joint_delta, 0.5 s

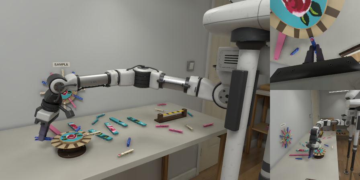R joints -28 97 -96 61 -91 72 -147, 619 620 62, 17 27 -95, -85 53 0, 9. Torso joints 623. Base. Camera -153 702 398, 81 -55 -20, -55 -83 2

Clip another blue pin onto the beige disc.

R522505499546498501523491 B500500500
